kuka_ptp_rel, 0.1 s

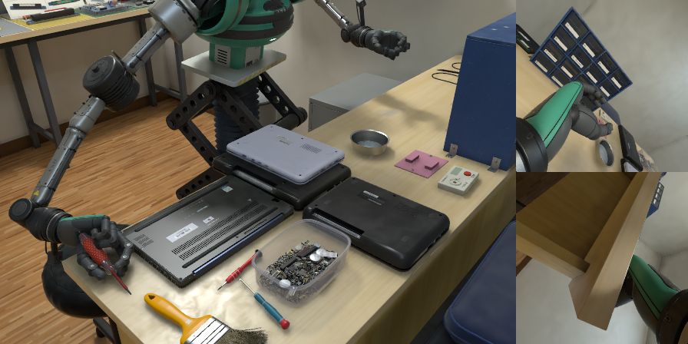R joints 151 134 -141 36 -18 85 -27, 202 -721 20, 87 -48 -10, 48 88 1, 17, tips 16 30 123, 24 62 125, 6 61 125, -10 45 56, -22 42 50. L joints -66 59 31 137 41 22 95, 363 211 207, 37 -93 -2, -93 -36 -3, 42, tips 15 -18 124, 23 -75 126, 6 -75 125, -10 -40 66, -21 -39 60. Torso joints 230. Base. Camera 765 -1092 584, -47 72 -51, 84 54 -2

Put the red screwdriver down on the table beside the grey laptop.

R: GRIP(40.7)
R: SET_thumb({thumb_x -0.1, thumb_y -8.3, thumb_z -0.4})
R: SET_index({index_x 0.0, index_y 6.0, index_z 0.0})
R: SET_middle({middle_x 0.0, middle_y 6.1, middle_z 0.0})
R: SET_ring({ring_x 0.0, ring_y -0.3, ring_z 1.2})
R: SET_little({little_x 0.5, little_y -0.6, little_z 2.6})
L: GRIP(42.0)
